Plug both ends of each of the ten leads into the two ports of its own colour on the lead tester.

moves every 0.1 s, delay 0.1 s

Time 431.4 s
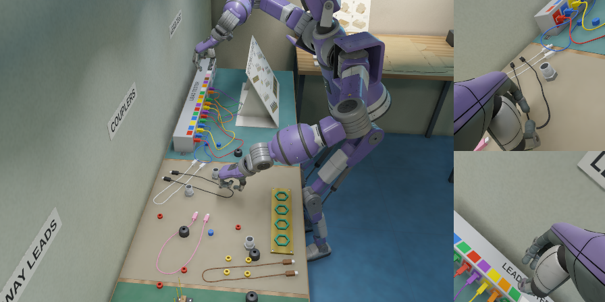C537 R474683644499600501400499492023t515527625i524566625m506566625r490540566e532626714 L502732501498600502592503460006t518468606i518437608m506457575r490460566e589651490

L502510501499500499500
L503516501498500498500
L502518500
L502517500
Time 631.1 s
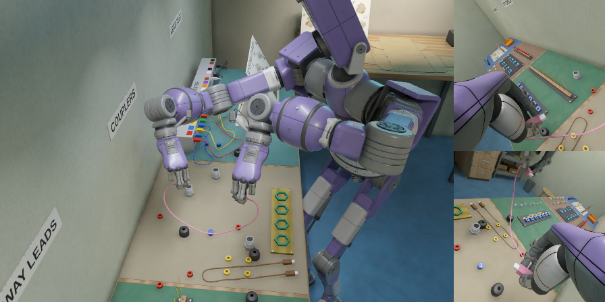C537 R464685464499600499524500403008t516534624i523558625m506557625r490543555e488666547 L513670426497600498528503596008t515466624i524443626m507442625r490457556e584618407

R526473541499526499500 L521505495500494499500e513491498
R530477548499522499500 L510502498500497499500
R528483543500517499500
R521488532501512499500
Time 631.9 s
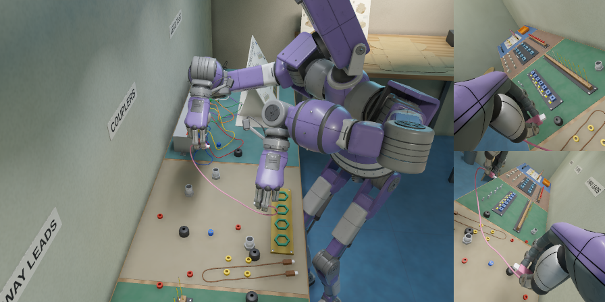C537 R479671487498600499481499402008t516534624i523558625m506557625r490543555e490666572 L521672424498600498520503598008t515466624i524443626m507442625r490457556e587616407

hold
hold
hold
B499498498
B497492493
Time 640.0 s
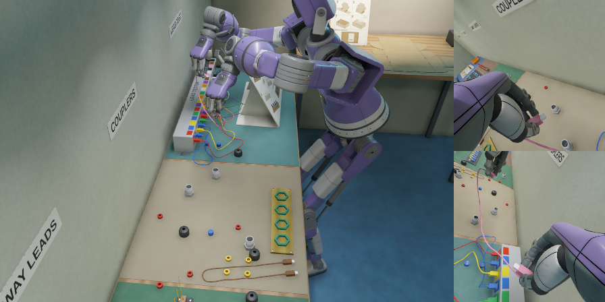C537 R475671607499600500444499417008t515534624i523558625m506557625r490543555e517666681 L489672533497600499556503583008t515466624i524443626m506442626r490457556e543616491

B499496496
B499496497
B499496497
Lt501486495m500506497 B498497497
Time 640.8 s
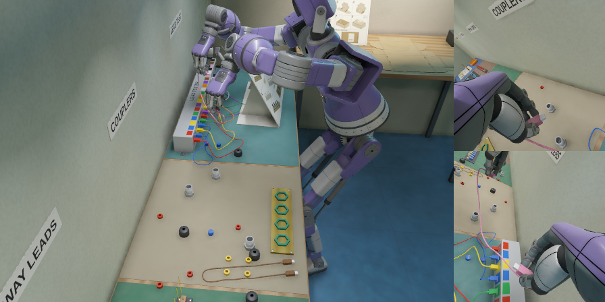C537 R476671612499600500443499418008t515534624i523558625m506557625r490543555e519666685 L488672538497600499558503582008t515466624i524443625m506442625r490457556e542616495

hold
B500498499
hold
hold
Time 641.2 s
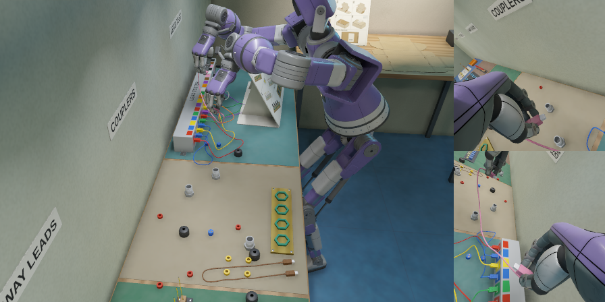C537 R476671613499600500443499418008t515534624i523558625m506557625r490543555e520666686 L488672539497600499558503582008t515466624i524443625m506442625r490457556e542616496

hold
B499499499
B499498498
B498497497
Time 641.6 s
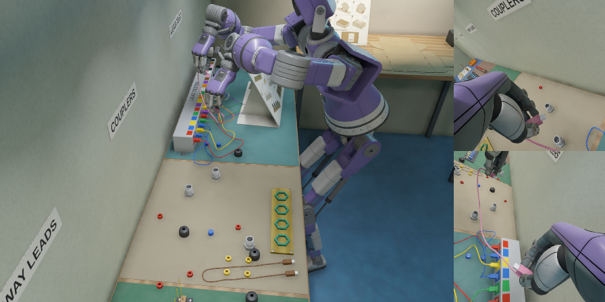C537 R476671614499600500442499418008t515534624i523558625m506557625r490543555e520666687 L488672540497600499558503581008t515466624i524443625m506442625r490457556e542616496

B498495495
B497494494
B497492493
B497492493
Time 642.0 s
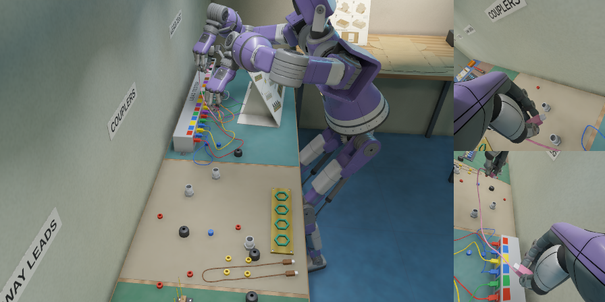C537 R477671618499600500441499419008t515534624i523558625m506557625r490543555e522666690 L488672544497600499559503580008t515466624i524443625m506442625r490457556e541616500

B497491492
B496491492
B496490491
B495490491
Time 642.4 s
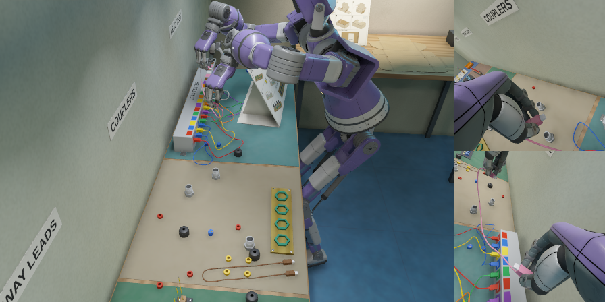C537 R478671625499600500439499420008t515534624i523558625m506557625r490543555e525666696 L488672551497600499561503579008t515466624i524443625m506442625r490457556e540616505

B496490491
B496490492
B496491492
B496492493
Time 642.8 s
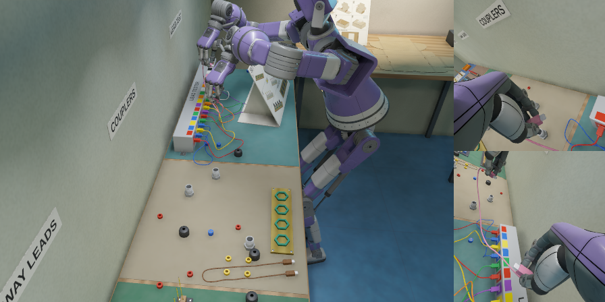C537 R480672633499600500437499422008t515534624i523558625m506557625r490543555e529666702 L488672558497600499563503578008t515466624i524443625m506442625r490457556e539616511

B497493494
B498494495
B499496496
B499497497
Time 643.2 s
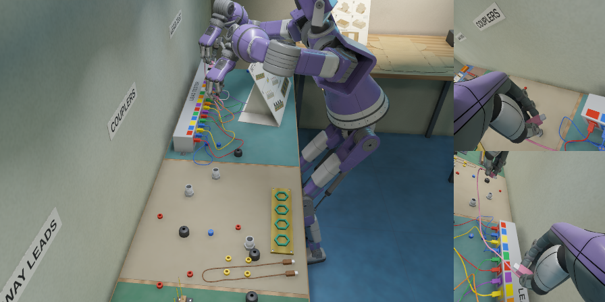C537 R481671638499600500436499423008t515534624i523558625m506557625r490543555e531666706 L488672562497600499564503577008t515466624i524443625m506442625r490457556e538615515

hold
hold
B499499499
B499497497
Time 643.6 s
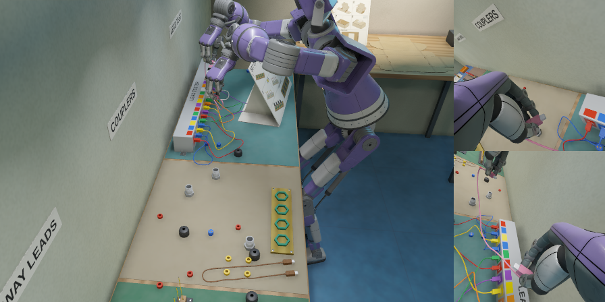C537 R482671638499600500436499423008t515534624i523558625m506557625r490543555e532666707 L488672563497600499565503576008t515466624i524443625m506442625r490457556e538616516

B498495495
B497493494
B497492494
B497492493
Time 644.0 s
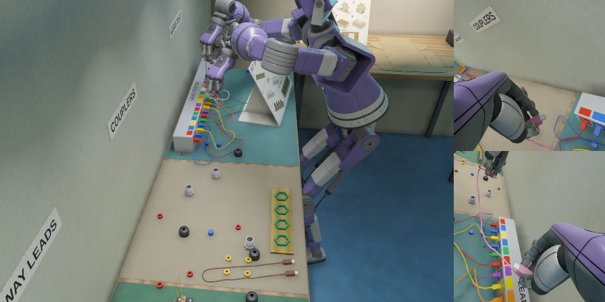C537 R483671643499600500435499424008t515534624i523558625m506557625r490543555e534666711 L488672568497600499566503575008t515466624i524443625m506442625r490457556e537616519

B496491492
B496490491
B496490491
B496490491
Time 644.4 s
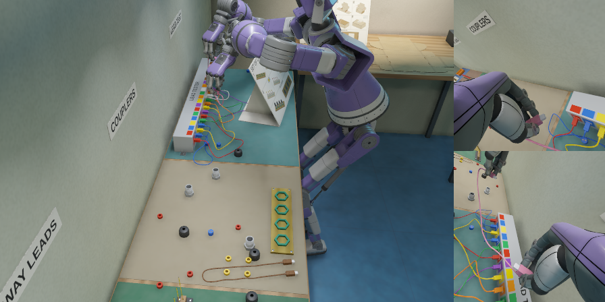C537 R485671650499600500433499426008t515534624i523558625m506557625r490543555e537666716 L488672575497600499567503574008t515466624i524443625m506442625r490457556e536616525

B496490491
B496491492
B496492492
B496492493
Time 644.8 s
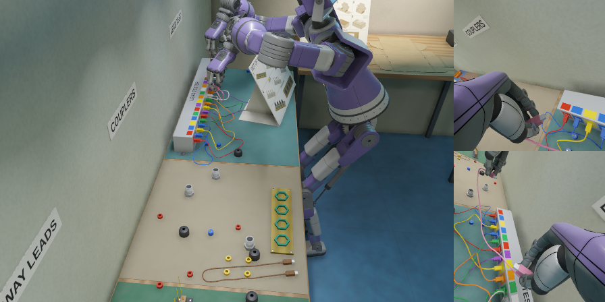C537 R487671657499600500431499427008t515534624i523558625m506557625r490543555e541666722 L489672581497600499569503572008t515466624i524443625m506442625r490457556e535615531

B497493494
B498494495
B498496496
B499497497
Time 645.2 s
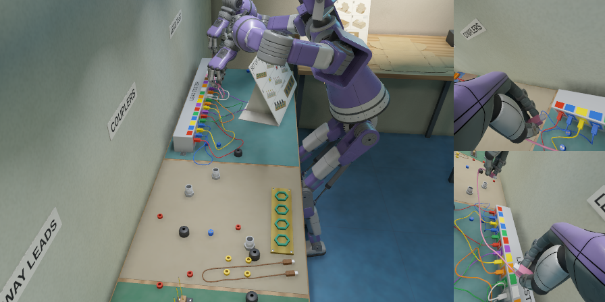C537 R489671661499600500430499428008t515534624i523558625m506557625r490543555e544666726 L489672586497600499570503571008t515466624i524443625m506442625r490457556e535616534

hold
B499497497
B497492493
B494485487
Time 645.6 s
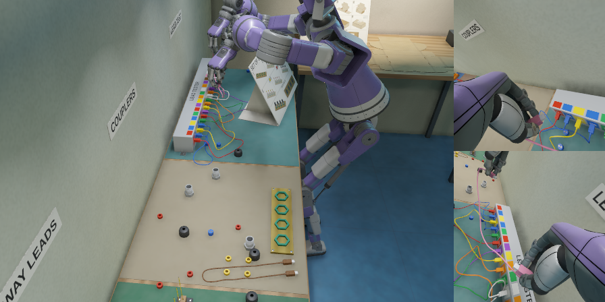C537 R490672663499600500429499429008t515534624i523558625m506557625r490543555e546666728 L489672588497600499571502570008t515466624i524443625m506442625r490457556e535616537

Lt503486495m499507496 B491478481
B488473476
B486468472
B484466469
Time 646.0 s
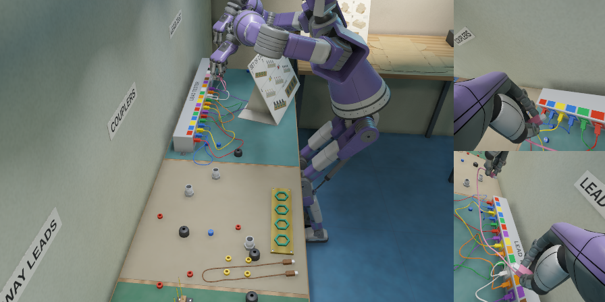C537 R497671682499600500425499434008t515534624i523558625m506557625r490543555e557666742 L492672607497600499575503566008t515466624i524443625m506443625r490457556e534616552

B484464468
B484464468
B485466470
B486469472
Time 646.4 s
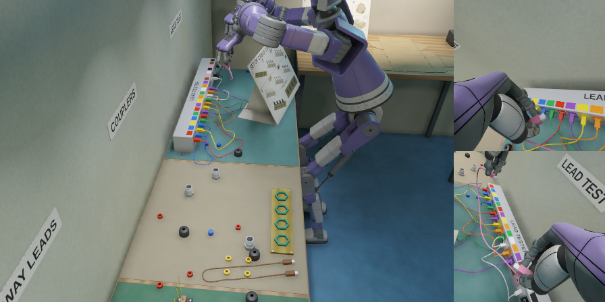C537 R510671707499600500419499441008t515534624i523558625m506557625r490543555e575666761 L498672633497600499581503558008t515466624i524443625m506443625r490457556e535616574

Lt501486496m500506498 B488474476
B491479480
B493484485
B496490492
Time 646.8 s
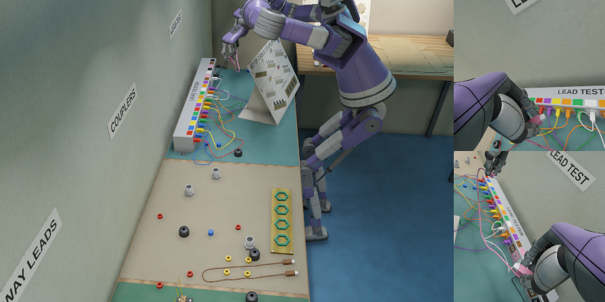C537 R519671723499600500416499446008t515534624i523558625m506557625r490543555e588666773 L503672649497600499584503553008t515466624i524443625m506443625r490457556e536615588

B502496496
B515496495
B530492490
B544488485
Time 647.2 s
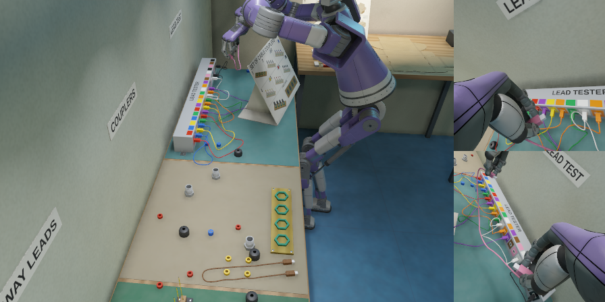C537 R517671727498600501415499447008t515534624i523558625m506557625r490543555e585666777 L499671653497600500585503552008t515466624i524443625m506443625r490457556e530616593

B549486482
B547486483
B535489487
B519494493
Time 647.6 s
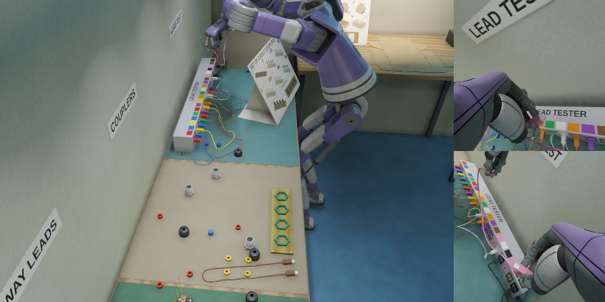C537 R502672743499600500413499451008t515534624i523558625m506557625r490543555e574666788 L480672671497600500588502548008t515466624i524443625m506443625r490457556e510616608

hold
hold
hold
hold
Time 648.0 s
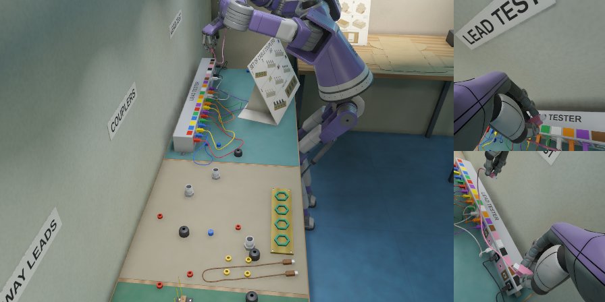C537 R502671743498600500412499452008t515534624i523558625m506557625r490543555e573666789 L481672671497600500588503548008t515466624i524443625m506443625r490457556e509615609

hold
hold
hold
hold
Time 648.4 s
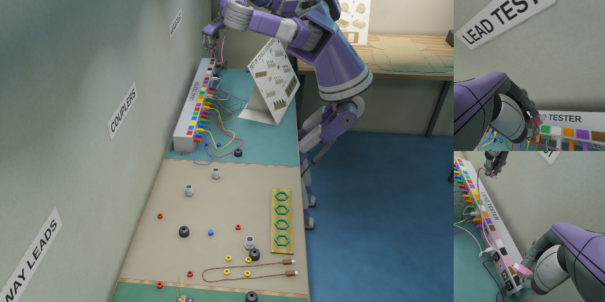C537 R502671743499600500412499452008t515534624i523558625m506557625r490543555e573666789 L480672671497600500588503548008t515466624i524443625m506443625r490457556e509616609

hold
hold
hold
hold
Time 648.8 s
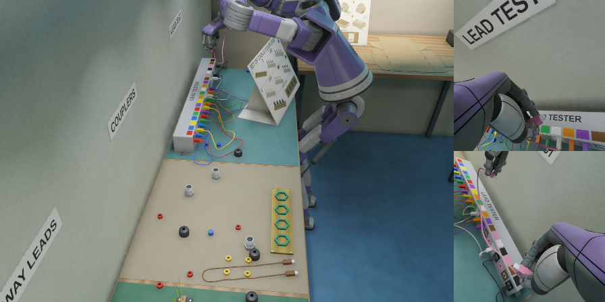C537 R502671744499600500412499452008t515534624i523558625m506557625r490543555e573666789 L480672671497600500588503548008t515466624i524443625m506443625r490457556e509616609

hold
hold
hold
hold
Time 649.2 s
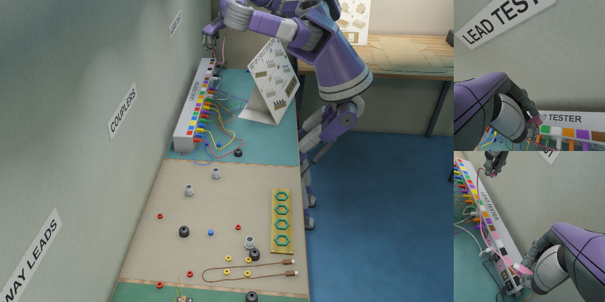C537 R502671744499600500412499452008t515534624i523558625m506557625r490543555e573666789 L480672671497600500588503548008t515466624i524443625m506443625r490457556e509616609

R498503504500504501500 L501507505500495500500
R496507510501510502500t500516495i499492497m499491497 L503516511500488500500t502481494i498509497m500509496e494499523
R494517520500518501500t500517494i499491496m499491496 L506530521500479500500t502480493i498510496e493493545
R494525527500525500500i499491497 L508539528500472500500m499509495e492498560
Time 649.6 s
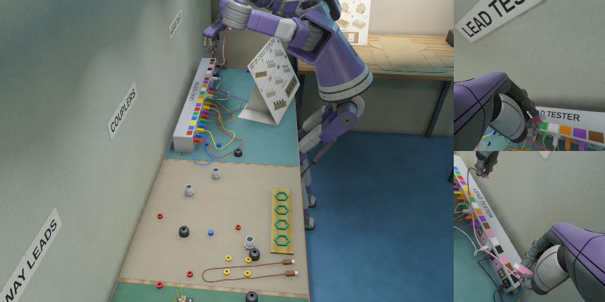C537 R500675747497600501407498464008t515534624i524557625m506557626r490543555e576668790 L481678676497600500579502561008t515466624i524443625m507443625r490457556e507615618

R493529531500530500500t501518494 L508543531500468500500e491514564
R492530532500531500500 L508546531500466500500e495520564
R492531531500531500500 L508546531500466500500e498528561
R493530532500532500500 L508545532500467500500e502534555
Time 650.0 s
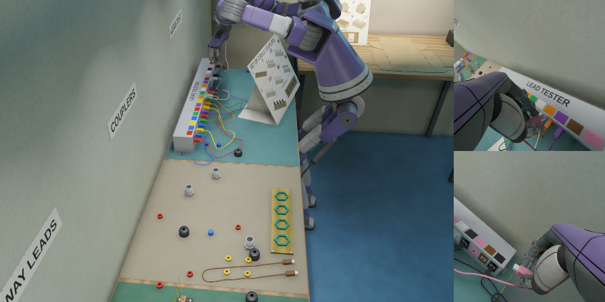C537 R497687760499600501400498507008t514534624i524557625m506557626r490543555e582671791 L485697689498600498542503591007t514466624i524444625m506443625r490457556e505622645

R493530531500531500500 L508546529500470500500
R493530529500529500500 L507545525500474500500
R494523522500523500500 L504541516501483500500
R496514515500515500500 L501536507501491501500e502536510
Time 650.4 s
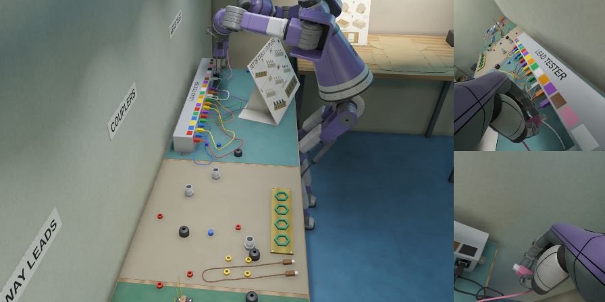C537 R495698772499600501411499545008t514534624i524557625m506557626r490543555e583676789 L488715699499600497507503600007t514466624i524444625m506443625r490457556e508639661

R499507507501508500500 L499531502e500534501
L499527500e500531500
L497516500
L497507500
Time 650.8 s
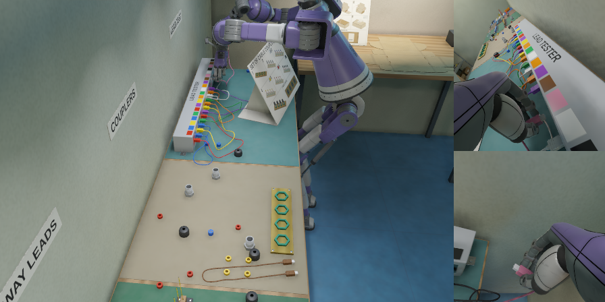C537 R494700774499600502414498552008t514534624i524557625m506557626r490543555e582677789 L487726699499600497504503600007t514466624i524444625m506443625r490457556e508650661

R500500500t503518494m500490496 L497500501
hold
hold
L500500500
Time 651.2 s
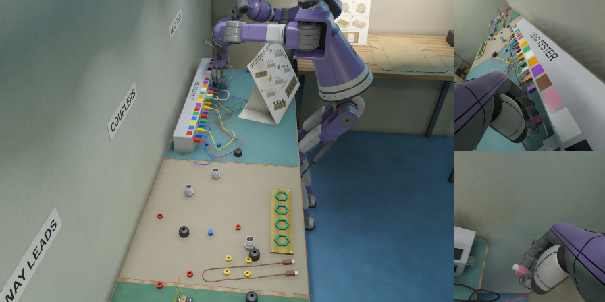C537 R494700774499600502414498551008t515534624i524557625m507557626r490543555e582677789 L487726699498600498505503600007t514466624i524444625m506443625r490457556e508650661

hold
L499501500501500499500
L497501500502499498500
L495501500
L494500500501499500500
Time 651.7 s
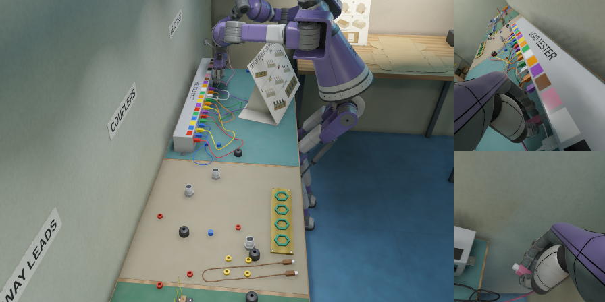C537 R494700774499600502414498551008t515534624i524557625m507557626r490543555e582677789 L486726699500600499504501600007t514466624i524444625m506443625r490457556e508651661

L496501501501500504500
L499503502501501506500e500506496
L502504504501503508500e501534488
Rm498490495 L499502500501500508500e504550482
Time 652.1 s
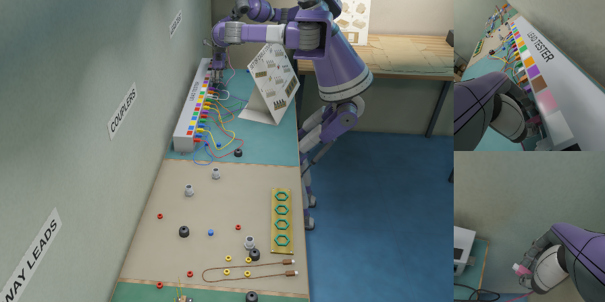C537 R494700774499600502414498551008t515534624i524557625m507557626r490543555e582677789 L484727700494600501505500600007t514466624i524444625m506443625r490457556e508656659

L496501496501498506500
Le502513495
L498500499t505480493i497510496
hold
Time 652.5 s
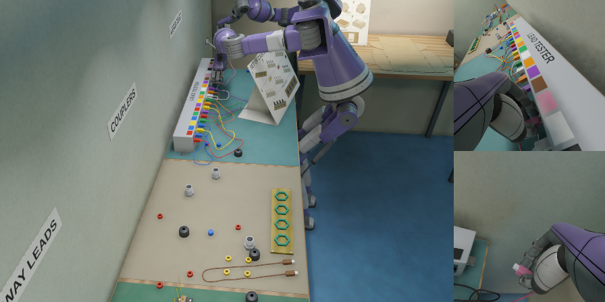C537 R495700774499600502414498551008t515534624i524557625m505557626r490543555e582677789 L484727700488599502505499600007t513465624i524444625m506442625r490457556e509665655

hold
L499501500
L501501500
L504500499500501496500
